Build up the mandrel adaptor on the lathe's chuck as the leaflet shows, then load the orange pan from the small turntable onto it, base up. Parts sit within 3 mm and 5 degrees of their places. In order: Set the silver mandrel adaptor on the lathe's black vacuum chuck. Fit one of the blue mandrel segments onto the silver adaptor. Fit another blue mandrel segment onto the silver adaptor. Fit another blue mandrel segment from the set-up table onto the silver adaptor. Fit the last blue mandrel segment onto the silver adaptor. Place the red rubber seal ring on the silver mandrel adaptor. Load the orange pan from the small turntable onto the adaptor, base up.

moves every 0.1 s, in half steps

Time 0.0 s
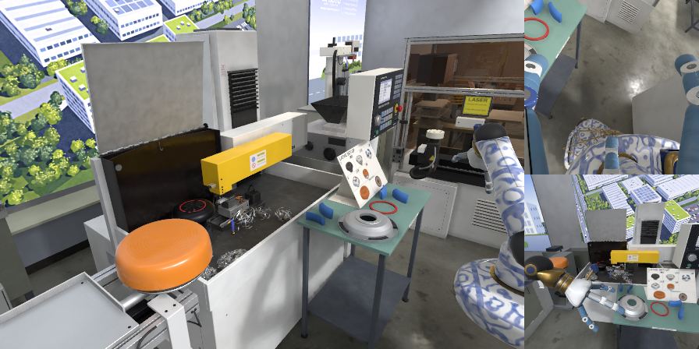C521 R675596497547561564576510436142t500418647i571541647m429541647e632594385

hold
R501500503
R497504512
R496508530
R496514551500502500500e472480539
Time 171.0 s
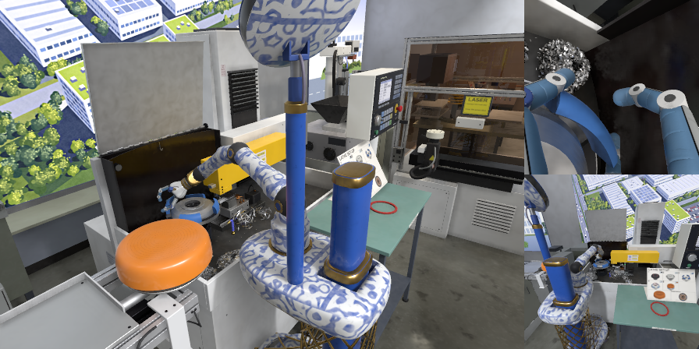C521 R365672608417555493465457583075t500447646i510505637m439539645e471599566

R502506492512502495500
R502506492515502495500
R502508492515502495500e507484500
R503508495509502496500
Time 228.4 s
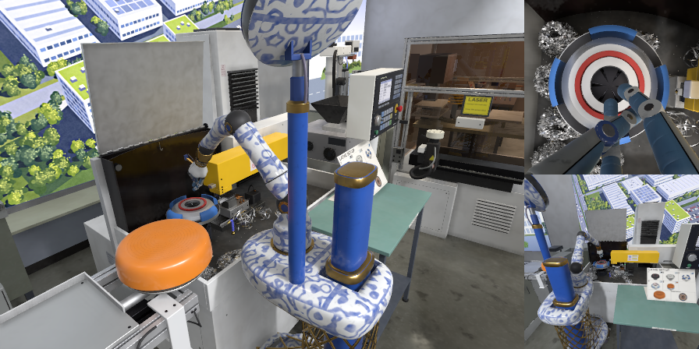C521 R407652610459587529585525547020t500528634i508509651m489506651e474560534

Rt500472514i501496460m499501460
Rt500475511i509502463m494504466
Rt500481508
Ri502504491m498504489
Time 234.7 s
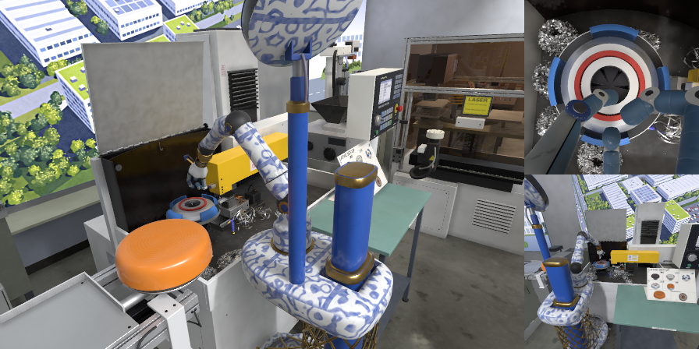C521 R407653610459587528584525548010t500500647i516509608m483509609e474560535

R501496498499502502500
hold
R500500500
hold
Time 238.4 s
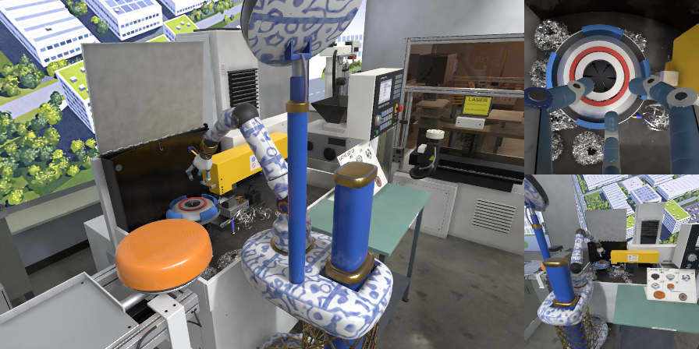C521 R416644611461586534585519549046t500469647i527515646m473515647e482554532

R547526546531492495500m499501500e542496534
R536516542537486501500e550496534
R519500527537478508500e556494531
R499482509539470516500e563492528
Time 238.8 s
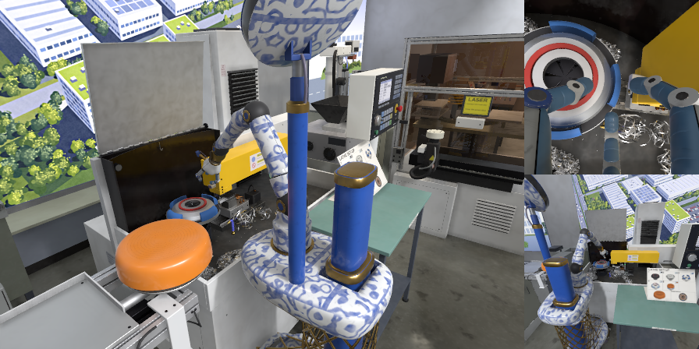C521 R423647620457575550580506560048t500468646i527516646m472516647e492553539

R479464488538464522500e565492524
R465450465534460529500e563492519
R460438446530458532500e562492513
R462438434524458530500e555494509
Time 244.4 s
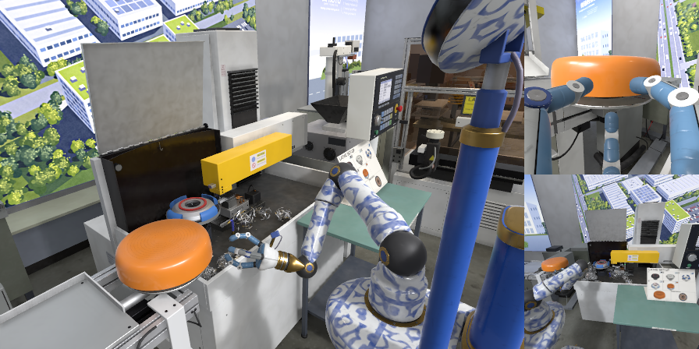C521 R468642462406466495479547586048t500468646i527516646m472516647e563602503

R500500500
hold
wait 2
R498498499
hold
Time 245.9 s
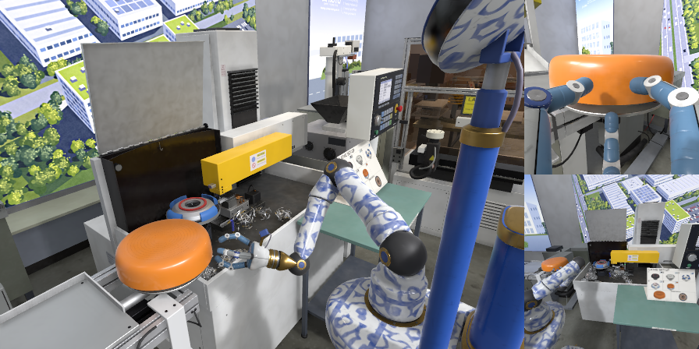C521 R460641459404473495482548586048t500468646i527516646m472516647e558597500

R468496491
R475496495500500500500
R482496499500500504500
R488496497500500512500
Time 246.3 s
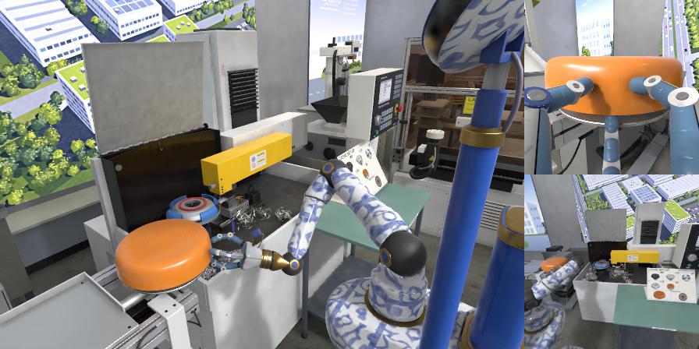C521 R455640457404472495481548586048t500468646i527516646m472516647e554597498

R489494498499500518500
R492492498498500522500
R496488500498500522500
R498482499499500521500
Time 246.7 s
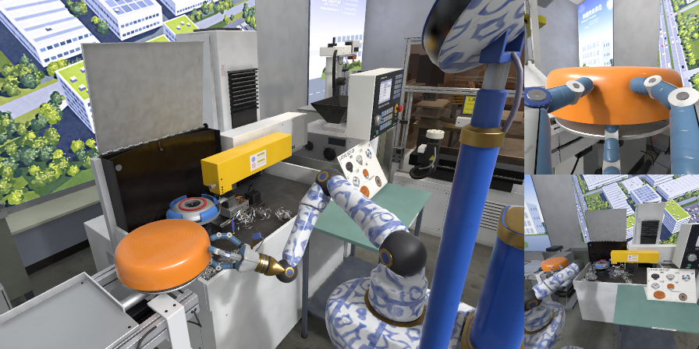C521 R454638457410458495474546585048t500468646i528516646m472516647e551605500

R502478501499500518500
R503474502499500513500
R504468500500500512500
R503464499501500510500m502499500
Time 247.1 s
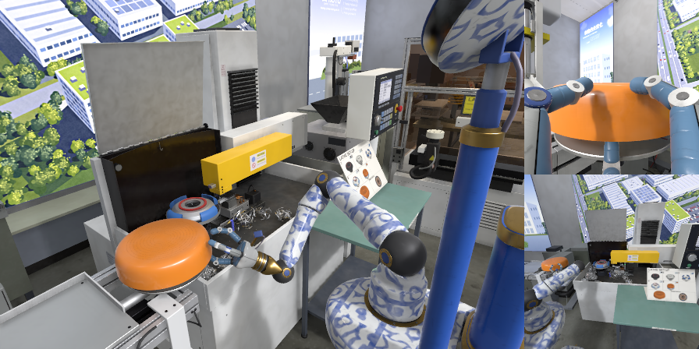C521 R454631457414449495470543585050t500468646i528516646m469518647e551607500

R503462499500500507500
R502458501499500506500m504497499
R500454500499500506500m505497499
R497452501m506497499
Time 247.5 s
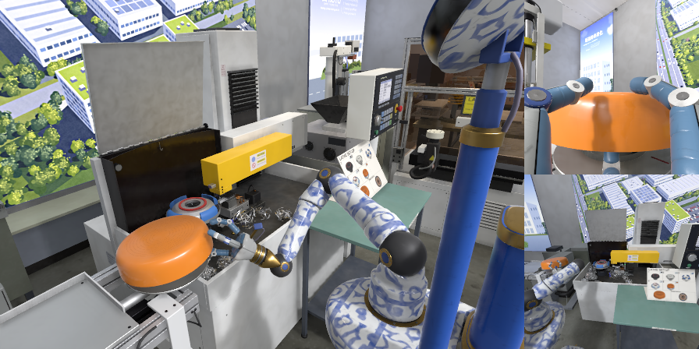C521 R454623457417445495468542585050t500468646i528516646m470517647e552603499

R497450501501500503500
R495448501m505497499
R493448500m505497499
R490448501
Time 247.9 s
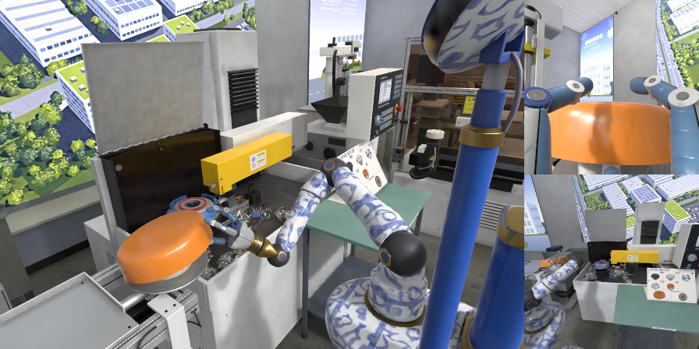C521 R452612458417444495467541585047t500468646i528516646m473516646e554596498

R488448500m504498500
R486452501
R487460502499502502500m502499500
R493470500e499478490
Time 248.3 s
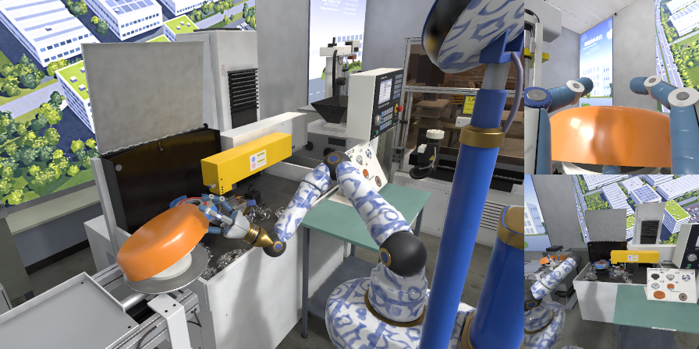C521 R450603458417444496468542585048t500468646i528516646m472516647e556589496

R496480500500500500500
hold
R500496500
Rm505497499
hold
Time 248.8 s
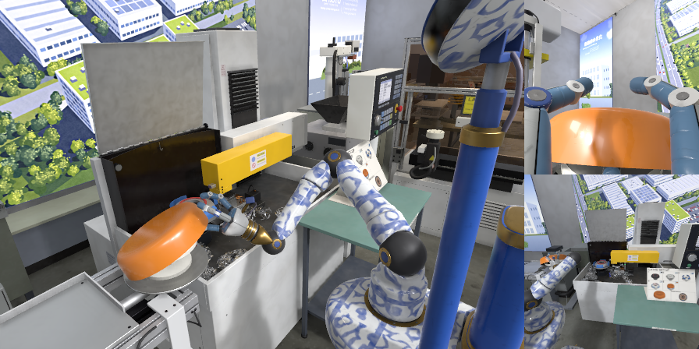C521 R449602458417444496468542585049t500468646i528516646m471517647e556587495

R500496500
R497492501m505496499
R496488500
R492480498499500497500
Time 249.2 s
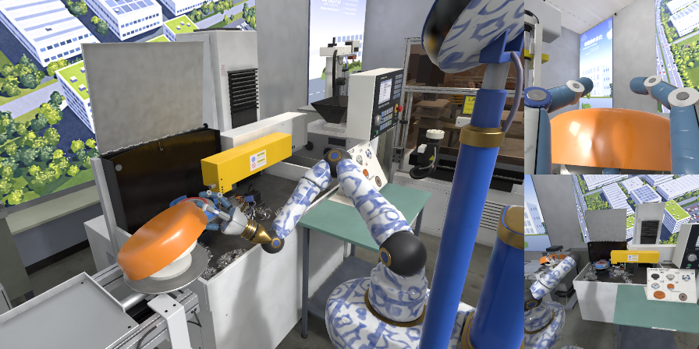C521 R448600458417445496468542585049t500468646i528516646m471516647e556586494

R488470500500500496500
R484462500502500492500m506496498
R478454498502500489500
R472448497499500486500m507496498
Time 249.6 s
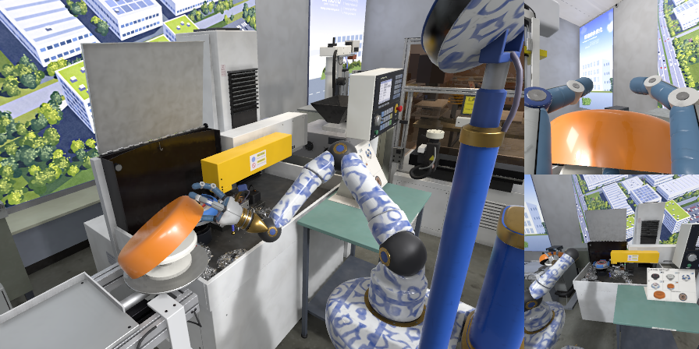C521 R444592457413450495471543585049t500468646i528516646m470516647e558579491

R467444497500500484500
R464444498501500482500m508496498
R462444498501500479500
R460446497501500479500m510494497
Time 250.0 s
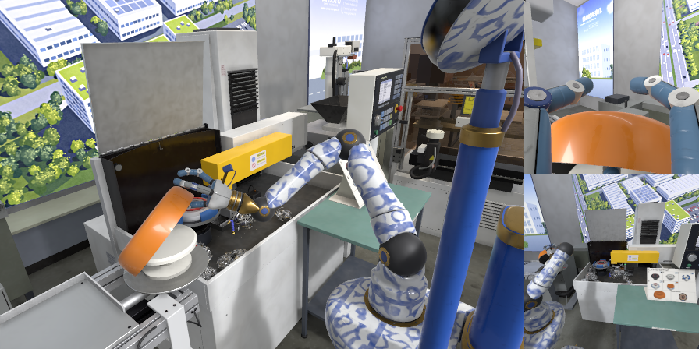C521 R435582457407463495477546586051t500468646i528516646m468519648e561568483

R457450498501500479500m511493497
R454452499502502478500m514492496
R453452498502502478500
R451458497501500479500m519489495
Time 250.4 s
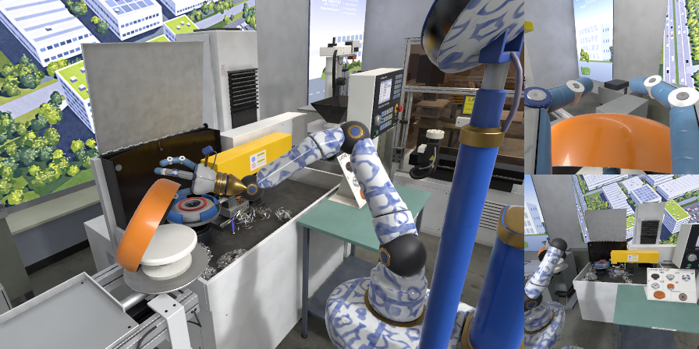C521 R424574456402479495485548586053t500468646i528516646m466520648e561560475

R448464497500500481500m520489494
R445472498501500482500m518489494
R442476496500500484500m517490494
R441480498501502487500m517490494
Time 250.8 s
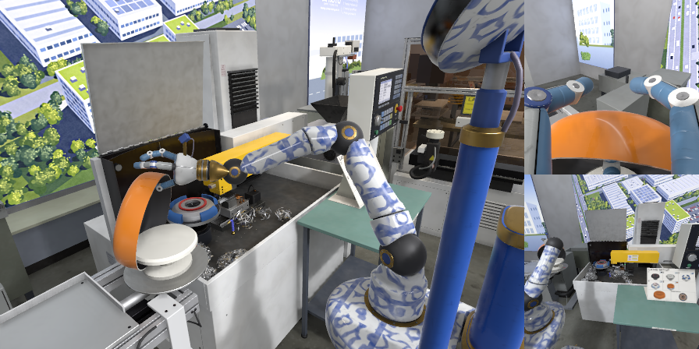C521 R412570455401491494491550586049t500468646i528516646m471517647e555559470

R439482497500502488500m517490494
R439484497501502491500
R439484497501500494500
R439482497501500494500m516491493
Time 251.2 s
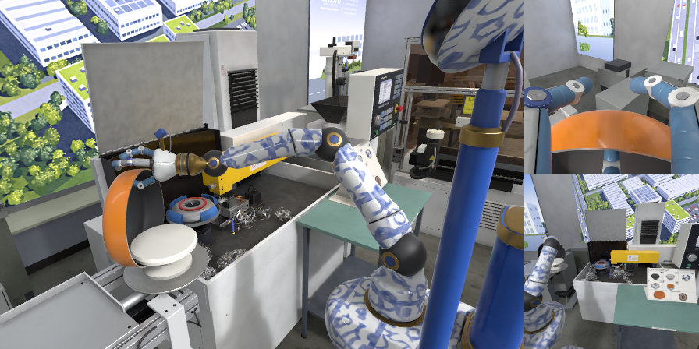C521 R398568455400498494494550586049t500468646i528516646m472517647e543561466

R439480497
R441476493500502500500m516490493
R442474496500502500500
R446472496
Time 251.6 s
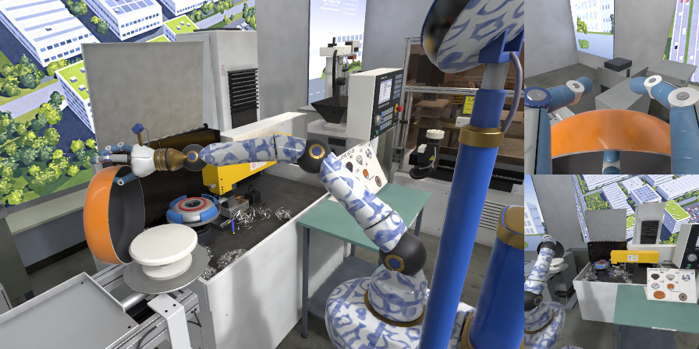C521 R385564454400501494495550586047t500468646i528516646m473515646e531567460

R453472498m515491495
R462476498
R473478498m515492495
R482482499m514493495
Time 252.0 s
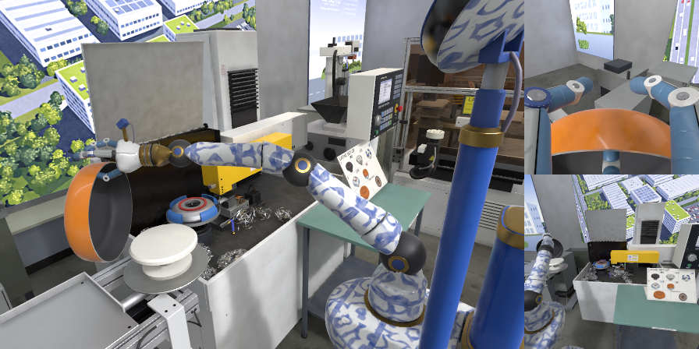C521 R377561454400501495496550586047t500468646i528516646m474515646e521574454

R489484498
Rm513493495
Rm513493496
hold
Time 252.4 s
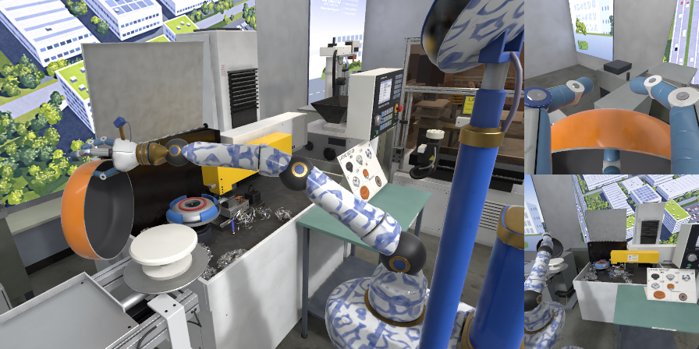C521 R376560454400500495496550586047t500468646i528516646m473516646e518576452

Rm512492496
hold
Rm513492495
B501500500
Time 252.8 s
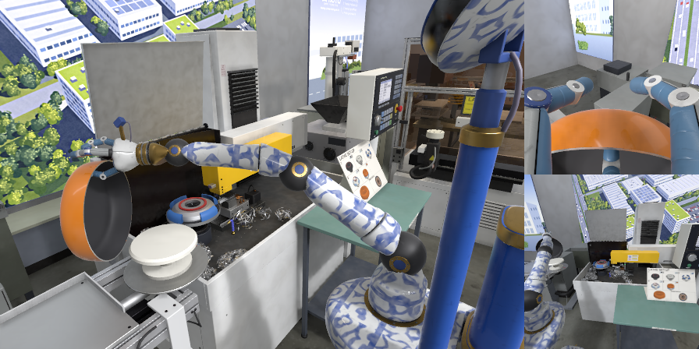C521 R376560454400500495496550586048t500468646i528516646m472515647e518576452

B503499500
B505499500
B506499500
Rm513493495 B507499500
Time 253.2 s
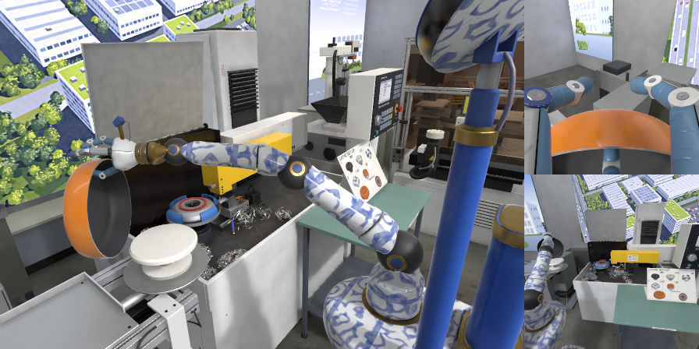C521 R375560455400500495496550586048t500468646i528516646m472516647e517576453

B508499500
B509498500
B510498500
B510498500
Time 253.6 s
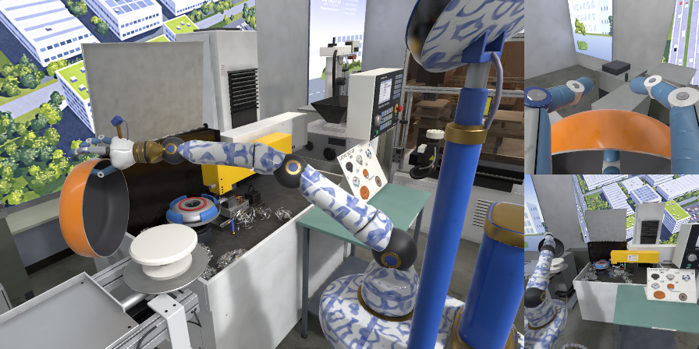C521 R372560458400500495496550586048t500468646i528516646m472516647e515576456

Rm514493494 B511498500
B511498500
Rm514492494 B510499500
B509499500
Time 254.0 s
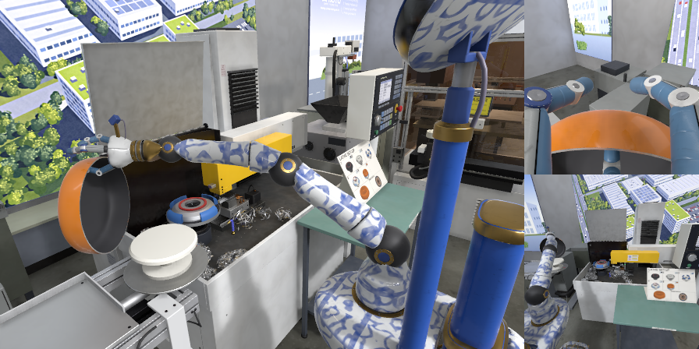C521 R369560462400500495496550586048t500468646i528516646m472517646e512576459

B509498500
Rm514492495 B509498500
B508499500
B507499500
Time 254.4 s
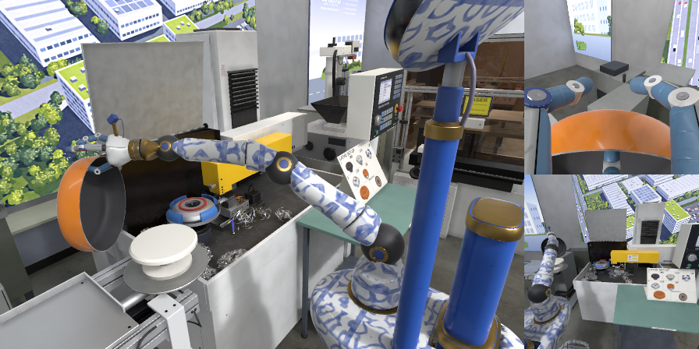C521 R367560464400500495496550586048t500468646i528516646m472517646e509576462

B505499500
B504499500
hold
hold
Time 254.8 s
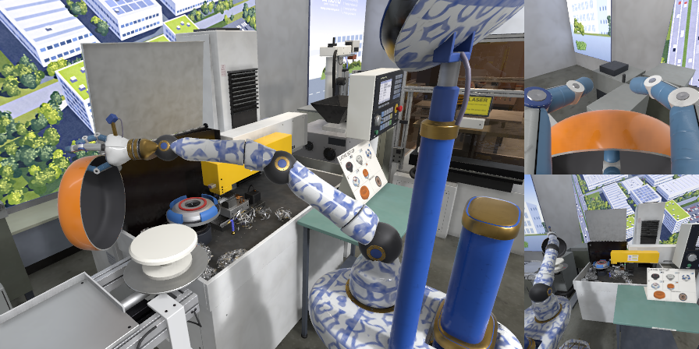C521 R366560466400500495496550586048t500468646i528516646m472517646e508576463

Rm514491495 B501500500
Rm514491496 B502500500
B504499500
B505499500
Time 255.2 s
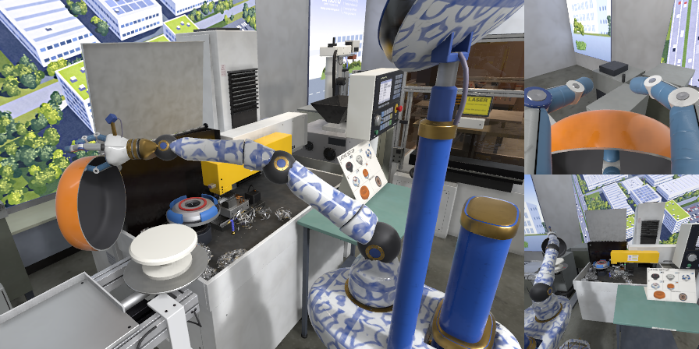C521 R365560466400500495496550586049t500468646i528516646m471516647e508576464

B506499500
B507499500
B508498501
B509498500
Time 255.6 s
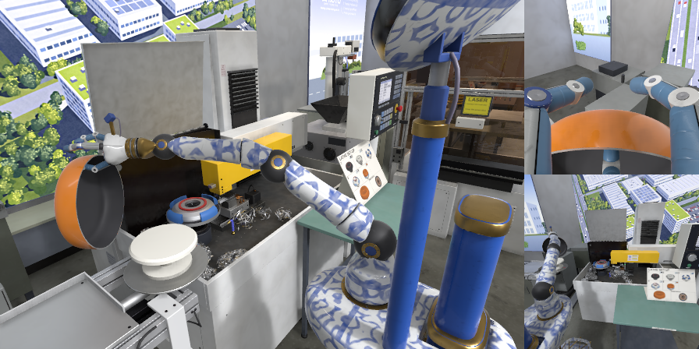C521 R363560469400500495496550586049t500468646i528516646m471516647e506576466

Rm515492494 B510498500
Rm516492494 B511499500
B511498500
B510498500
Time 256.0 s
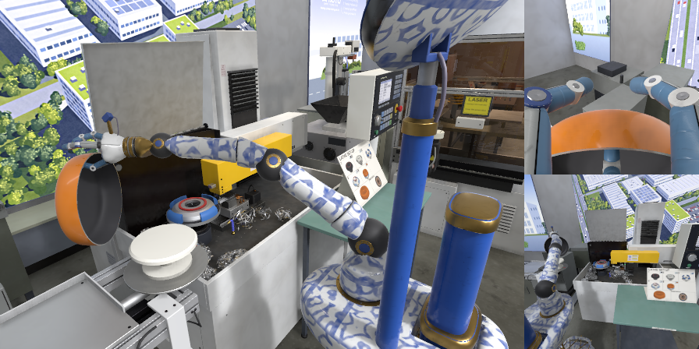C521 R360560472400500495496550586048t500468646i528516646m472516647e503576470

B510498500
Rm515491494 B510499500
B509499500
B508498500
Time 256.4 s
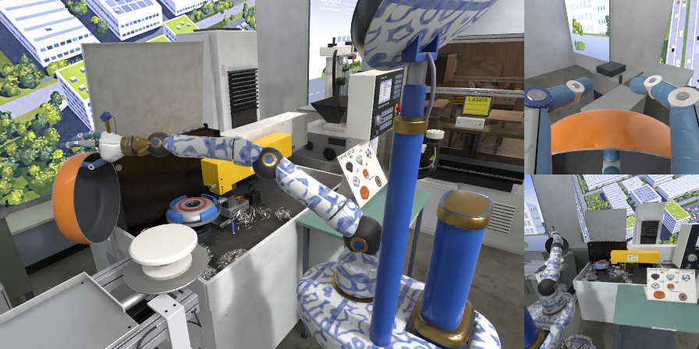C521 R357560475400500495496550586048t500468646i528516646m472516646e500576473

B507498500
B505499500
B504500500
Rm514491495
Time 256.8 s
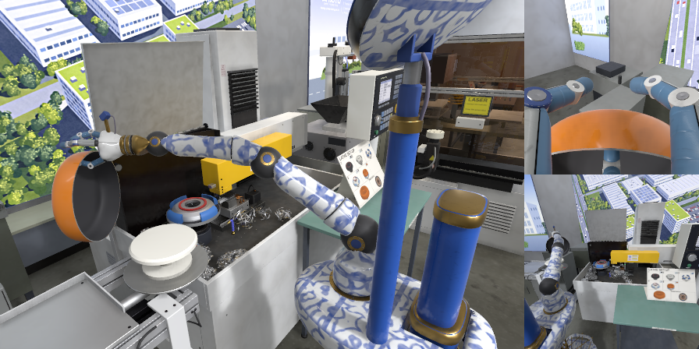C521 R356560477400500495496550586048t500468646i528516646m473516646e498576475

B501500500
B501499500
B502499500
B503499500
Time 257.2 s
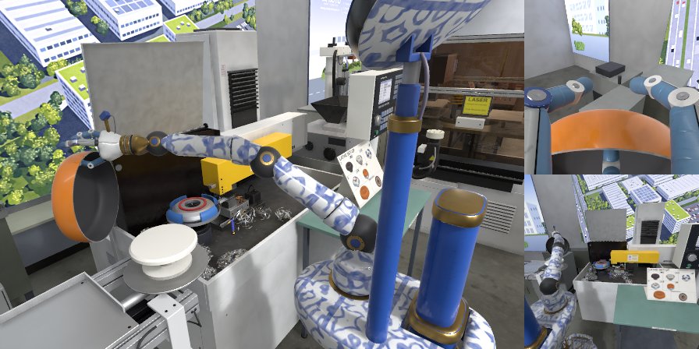C521 R356560477400500495496550586048t500468646i528516646m472515646e498576475

B505500500
B506499500
Rm515493495 B507499500
B508498500
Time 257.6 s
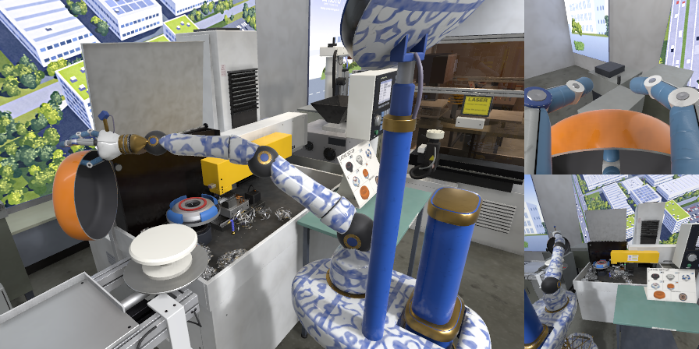C521 R354560479400500495496550586048t500468646i528516646m472516646e496576477

B509498500
Rm514492495 B510498500
B510499500
B511499500
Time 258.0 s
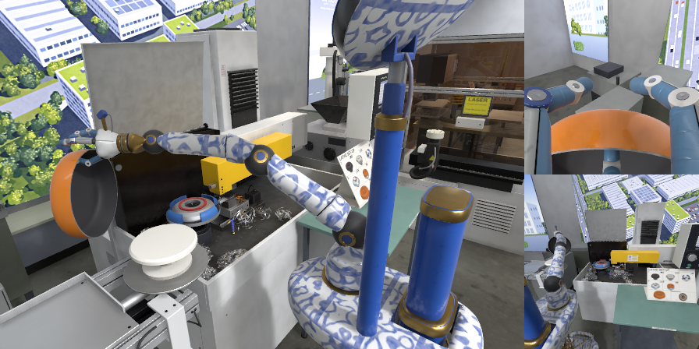C521 R351560482400500495496550586048t500468646i528516646m473516646e494576480

B511498500
B510498500
B509498500
B509498500
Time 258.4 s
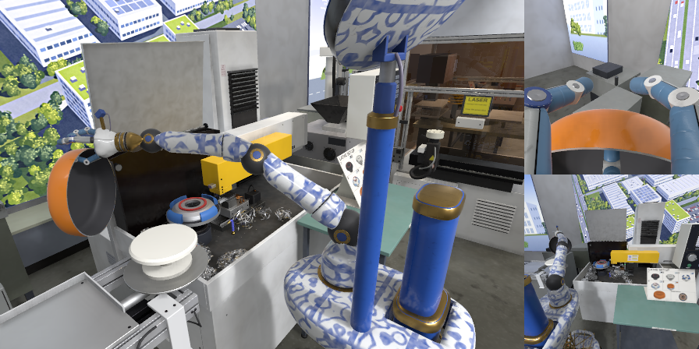C521 R348560486400500495496550586048t500468646i528516646m473516646e491576483

B508499501
Rm513492495 B507499500
B506499500
B505499500
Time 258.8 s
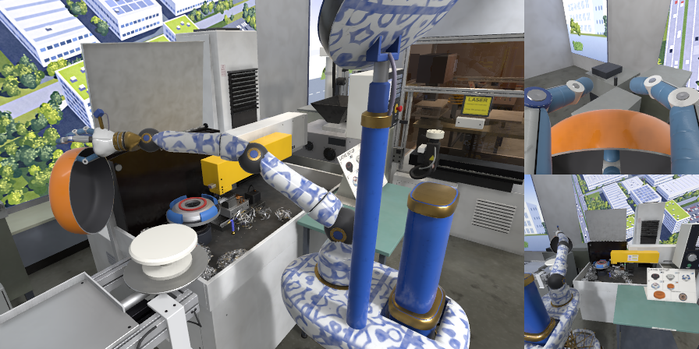C521 R346560488400500495495550586048t500468646i528516646m472516646e489576486

hold
Rm513492495
B501500500
B502500500
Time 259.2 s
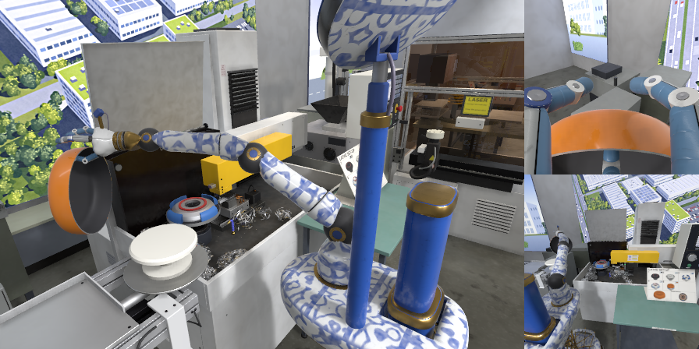C521 R346560488400500495495550586048t500468646i528516646m472516646e488576486

B503499500
B504499500
B506499500
B507499500
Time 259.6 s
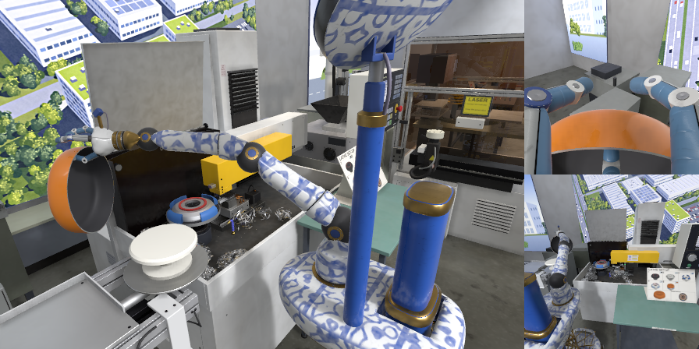C521 R345560490400500495496550586048t500468646i528516646m472516646e487576488

B508498500
B509498500
B510498500
B510499500
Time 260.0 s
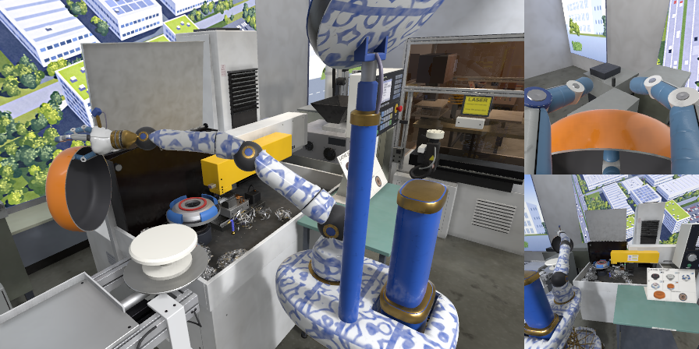C521 R342560493400500495496550586048t500468646i528516646m472516646e485576491

B510499500
B511498500
B511498500
Rm514493495 B510498500
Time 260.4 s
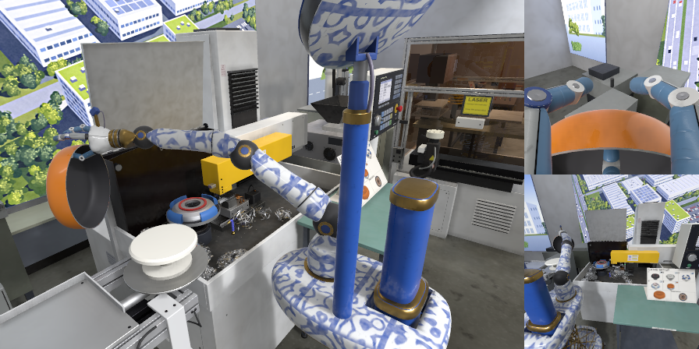C521 R339560497400500495496550586048t500468646i528516646m472516646e482576494

B508498500
B508498501
B507499500
B507499500
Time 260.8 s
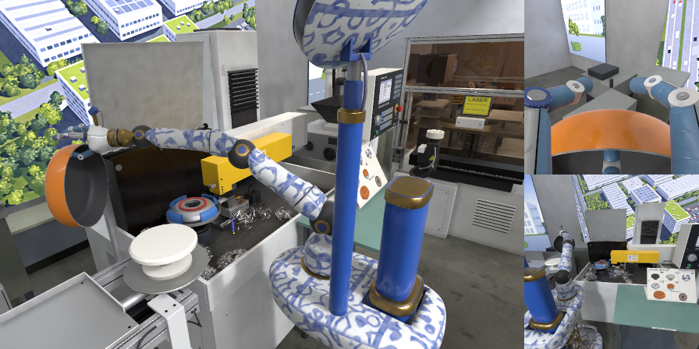C521 R337560499400500495496550586048t500468646i528516646m473516646e479576497

B505499500
B503499500
hold
R503494499 B501500500
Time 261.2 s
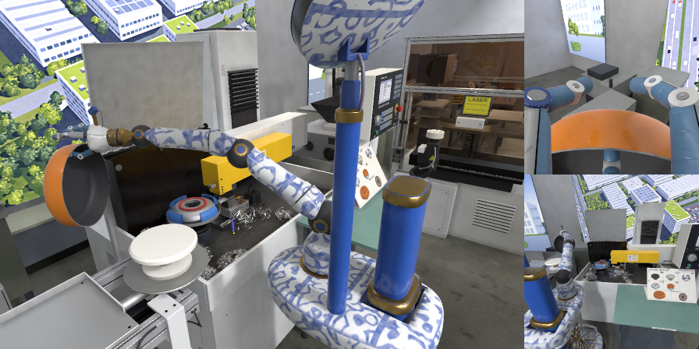C521 R336560500400500495495550586048t500468646i528516646m473516646e478576498

B502500500
B503500500
B504500500
B505499500
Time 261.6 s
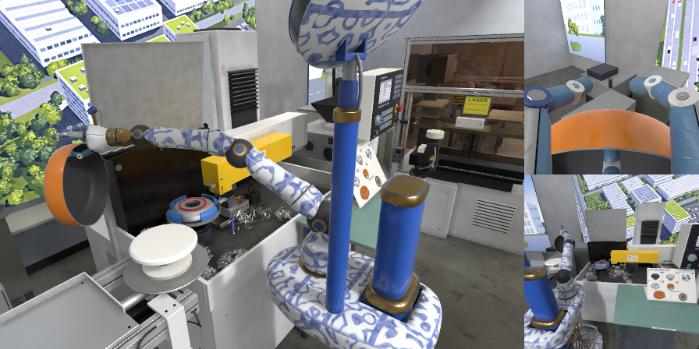C521 R335560501400500495495550586048t500468646i528516646m473516646e477576499

B507499500
Rm513492496 B508498500
B509498500
B509498500
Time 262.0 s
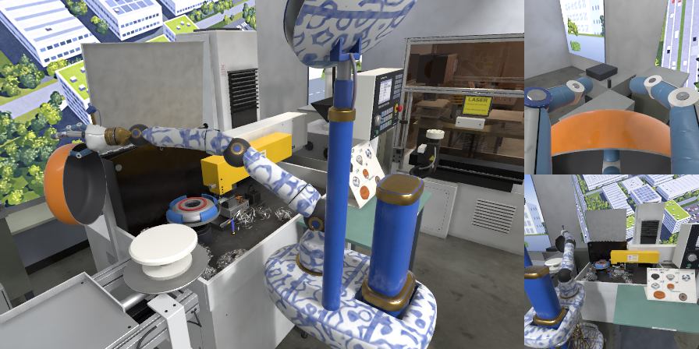C521 R333560504400500495495550586049t500468646i528516646m471516647e475577501

B510499500
B510498500
B511498500
Rm515491494 B510498500
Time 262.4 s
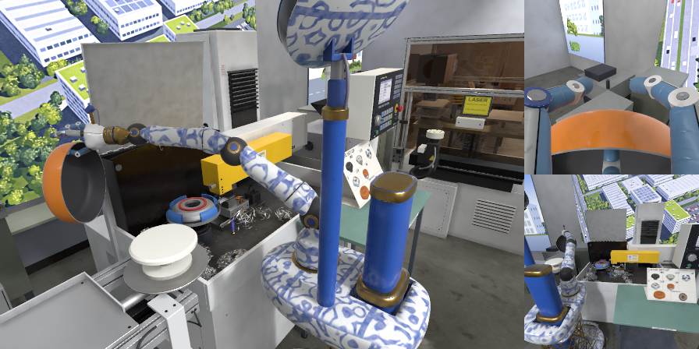C521 R330560507400500495495550586049t500468646i528516646m471517647e472577505

B510499500
B509499501
B509498500
B507498500
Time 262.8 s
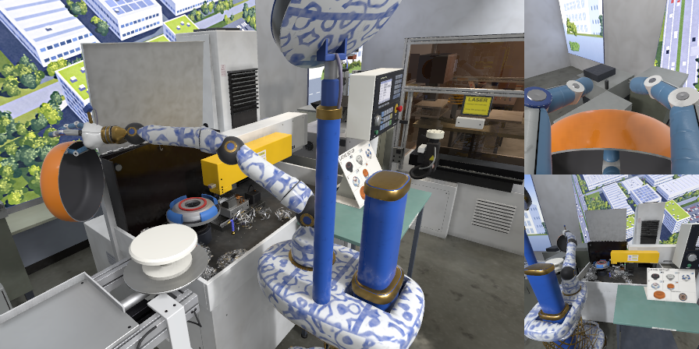C521 R327560510400500495495550586048t500468646i528516646m472516647e470576508

B506499500
B505499500
B504499500
hold
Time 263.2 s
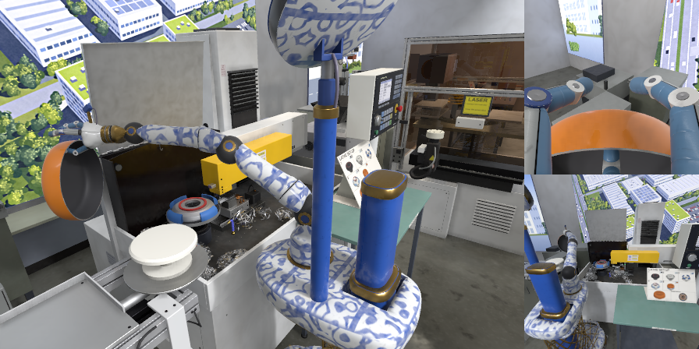C521 R326560511400500495495550586048t500468646i528516646m472516647e468576509

hold
B501500500
B503500500
Rm515492494 B504500500
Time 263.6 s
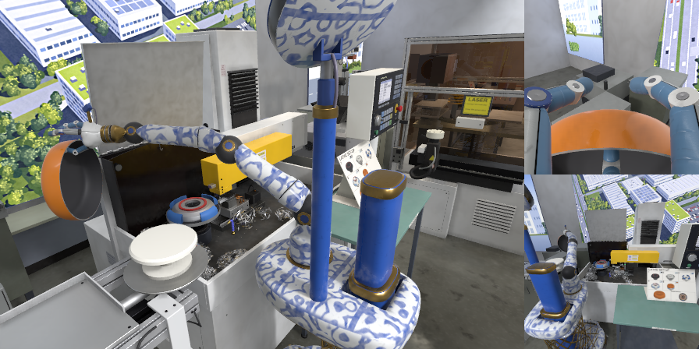C521 R325560512400500495495550586048t500468646i528516646m472516647e468576510

B505499500
B507499500
B508498500
Rm514493495 B509498500
